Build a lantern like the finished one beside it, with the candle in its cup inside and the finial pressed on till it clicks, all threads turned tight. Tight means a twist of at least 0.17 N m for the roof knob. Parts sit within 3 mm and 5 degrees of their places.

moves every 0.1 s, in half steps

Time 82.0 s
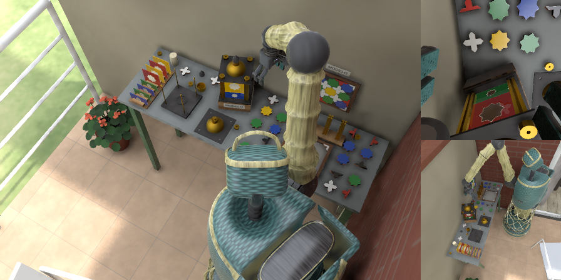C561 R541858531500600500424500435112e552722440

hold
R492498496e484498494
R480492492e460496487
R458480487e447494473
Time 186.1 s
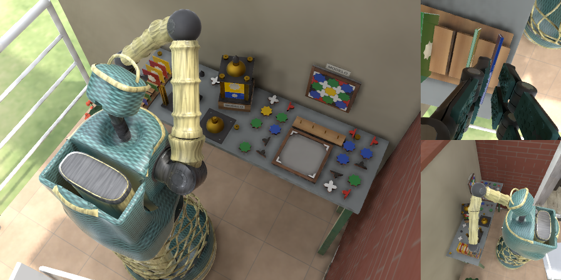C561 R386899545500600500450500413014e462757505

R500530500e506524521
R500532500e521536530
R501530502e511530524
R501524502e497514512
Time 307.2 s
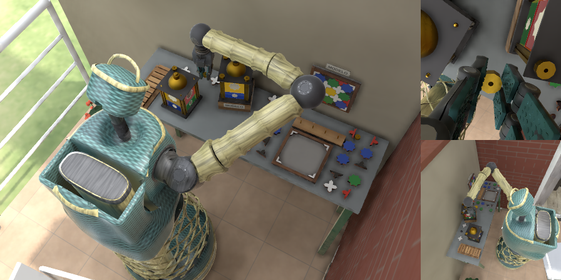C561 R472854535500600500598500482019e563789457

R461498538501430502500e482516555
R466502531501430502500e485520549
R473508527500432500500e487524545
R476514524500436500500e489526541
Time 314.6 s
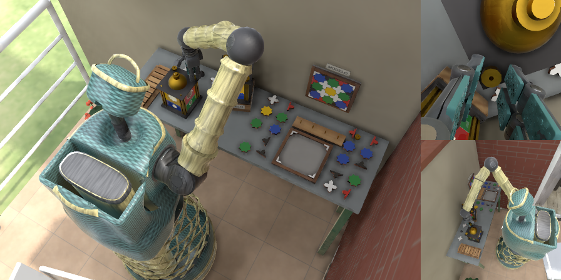C561 R458872548500600500457500590028e513744467

R498502501500392500500
R500504500498390501500e574562513
R500502500498390501500e569562514
R500502500500390500500e563562512
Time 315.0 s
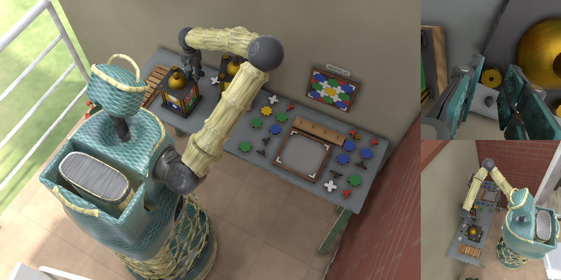C561 R458872548500600500405500530028e529757470

R497502500500390500500
R497502500500388500500e548558513
R500502500500390500500
R500504500500390500500e541556511
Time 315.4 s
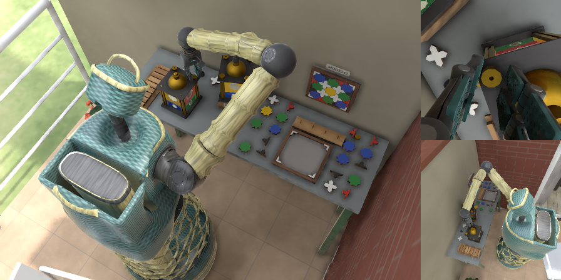C561 R458872548500600500413500450028e540769472

R498502501500390500500
R498502501500390500500e534554511
R499502498500390500500
R500504500500392500500e529548511
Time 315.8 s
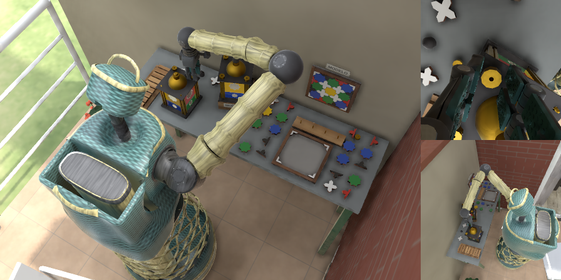C561 R458872548500600500468500405028e547780475

R500502500500394500500e524548512
R498502501500394500500
R497502500500394500500e519542508
R499502498500394500500
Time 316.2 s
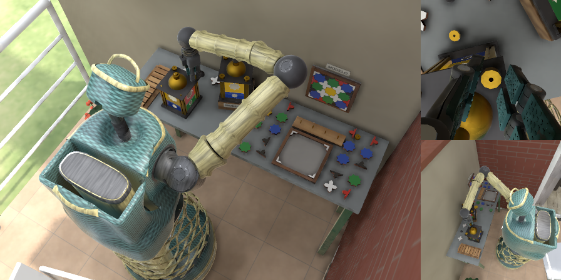C561 R458872548500600500546500411028e552789477

R500504500500396500500e517544509
R500502500500396500500
R500502500500394500500e512538509
R497502500500394500500e512538509
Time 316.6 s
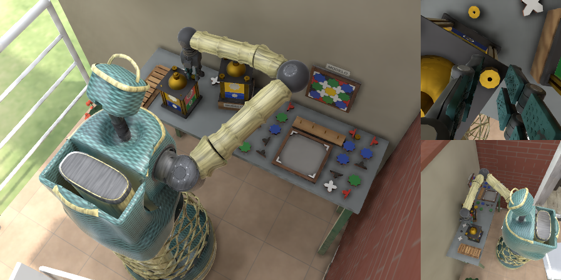C561 R458872548500600500598500479028e555798478

R500502500500394500500e510540510
R500510500500394500500
R500520500500394500489e509542511
R498520501500422500500e507536509
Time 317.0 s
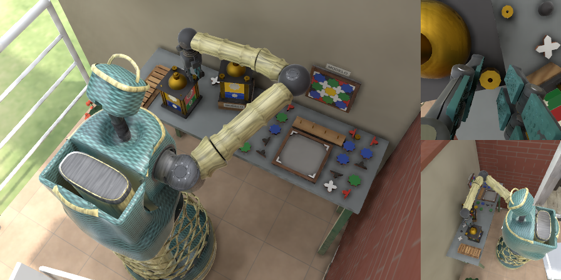C561 R458874548500600500584500555025e557806480

R500512500500464500500
hold
hold
R501510502500530500495
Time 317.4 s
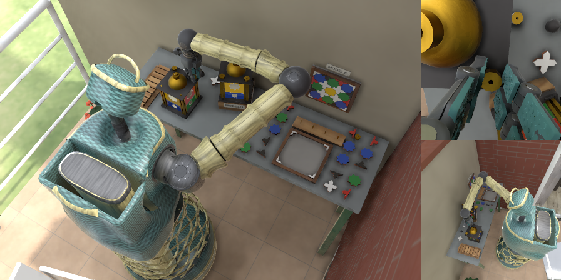C561 R458874548500600500573500568021e558808481

R501510502500572500500e493480498
R501508502499598498500e492472496
R501508502499606498500e490472497
R501508502500608500500e491468495
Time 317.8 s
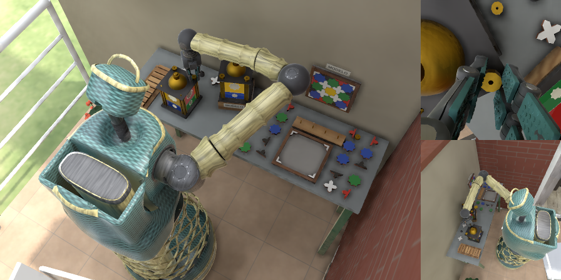C561 R458874548500600500599500512020e556803480

R501508502500608500500e489466493
R501506502500610500500e487462493
R500506500499610498500e485462494
R500506500499608498500e484462495
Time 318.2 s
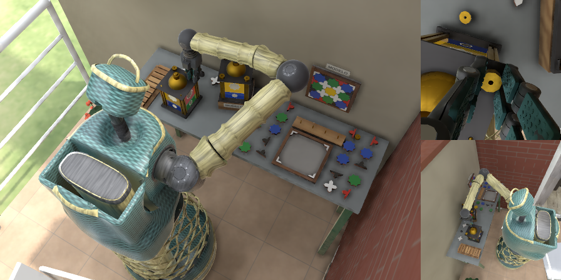C561 R458874548499600500578500438020e554795478

R500506500499608498500e484462495
R500506500500608497500
R500506500499608498500e481458495
R500506500500608500500
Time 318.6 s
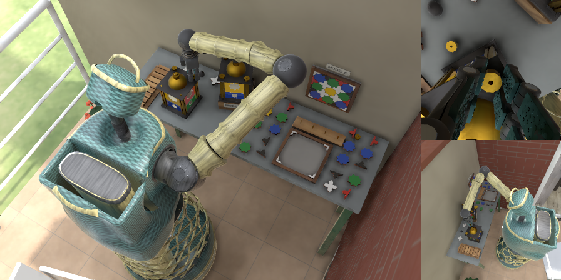C561 R458874548500600500511500401020e550787477

R501506502500608500500e477458493
R500506500499608498500e475458494
R500506500499610498500e472456494
R500506500500612500500
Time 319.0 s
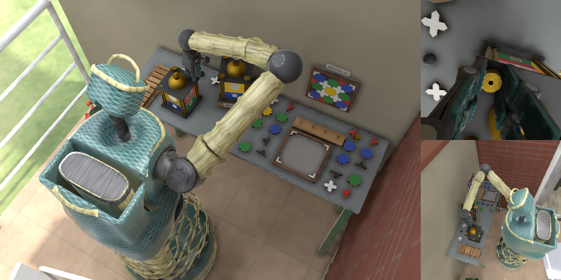C561 R458874548500600500436500423020e545778475

R500506500500614500500e463446491
R500504500499612498500e461448492
R500504500499612498500
R500504500499612498500e451444493
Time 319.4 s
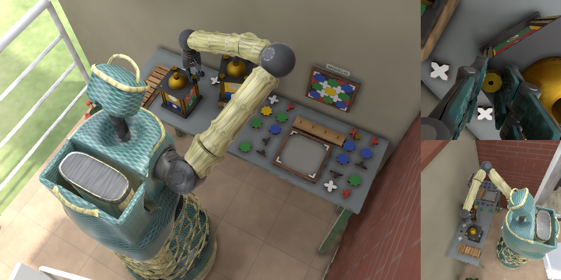C561 R458874548500600500401500485020e537766473

R500504500499612498500
R500504500499612498500e443440492
R500504500500612497500e437442491
R500504500500612497500
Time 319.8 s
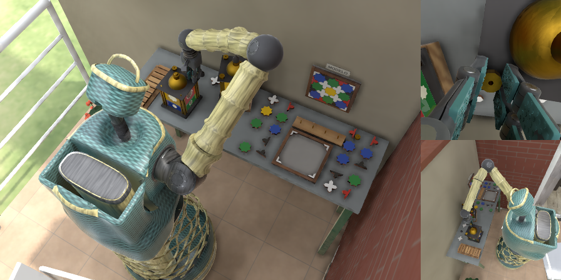C561 R458875548500600500429500570020e526754471

R500504500499612498500e421440490
R500504500499610498500
R500504500499610498500e411444493
R500504500500610497500e408450493
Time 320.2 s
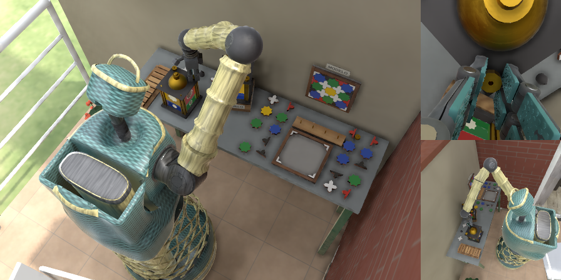C561 R458875548499600500494500600020e508742469

R500504500500610497500
R500504500499610498500e395456496
R500504500499604498500e402464498
R500504500499596498500
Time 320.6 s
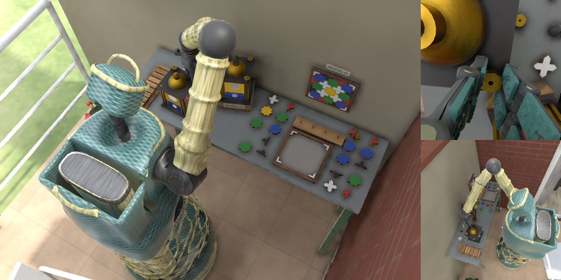C561 R458875548499600500575501566020e488733467

R500504500500572497500
R500504500500534497500e443488499
hold
hold
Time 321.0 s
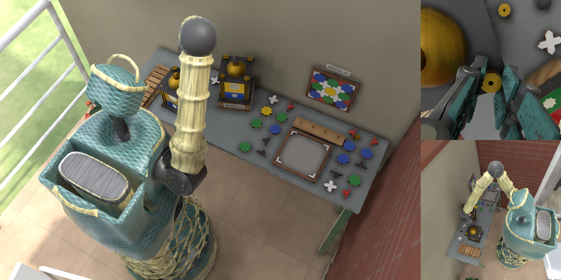C561 R458875548500600500593500537020e477730467

hold
R500502500500500500510
R500502500500500500508
hold
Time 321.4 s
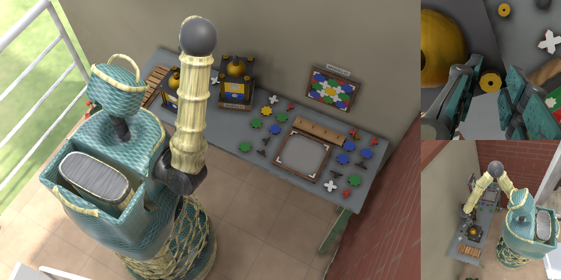C561 R458875548500600500593500537028e477730467

R500502500
R500496500499474498500
R500488500500430500500e563510494
R500486500500400500500e598520492
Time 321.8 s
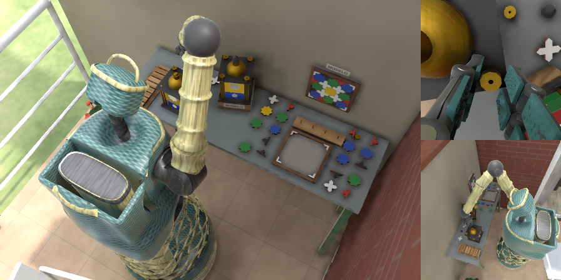C561 R458873548500600500581500558028e482731466

R502494499500390500500e607532500
R500500500500390500500
R498502501500390500500e600546508
R498502501500390500500
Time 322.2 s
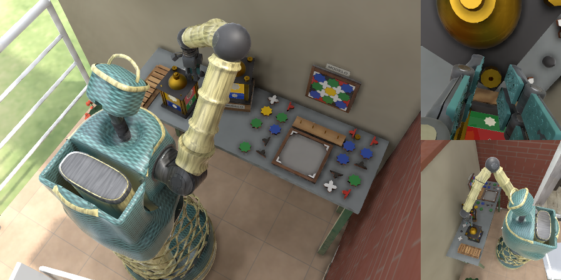C561 R458872548501600500523500597028e504739467

R500502500498390501500e593556511
R500502500498390501500
R498504501500390500500e580560511
R498502501500390500500
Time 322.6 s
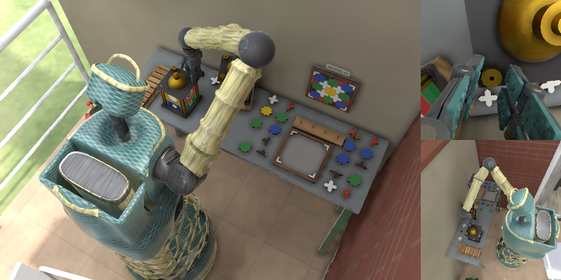C561 R458872548501600500435500576028e522751469

R500502500500390500500e568562513
R500502500500390500500
R499504498500390500500e555560513
R497502500498390501500
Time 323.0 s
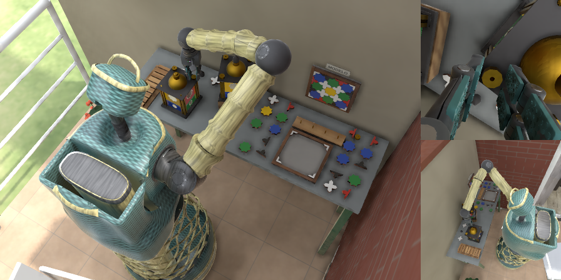C561 R458872548501600500400501504028e536764471

R498502501498390501500e545558513
R500502500500390500500e540556512
R500504500500390500500
R499504498500390500500e531550511
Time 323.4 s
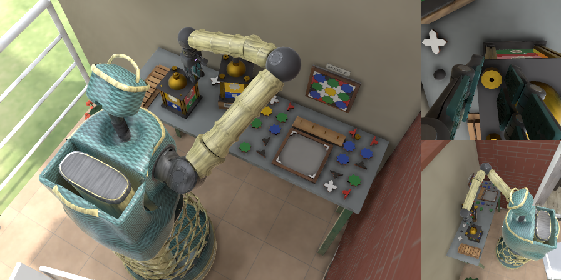C561 R458872548500600500429500429028e544775474

R497502500500388500500e531552511
R500502500500390500500e526550510
R500502500500392500500
R498502501500394500500e520544510
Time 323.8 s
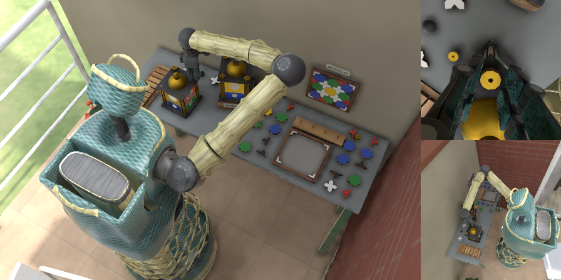C561 R458872548500600500504500400028e550785476

R498502501500396500500
R500504500500396500500e517542509
R499502498500396500500
R500502500500394500500e515542509
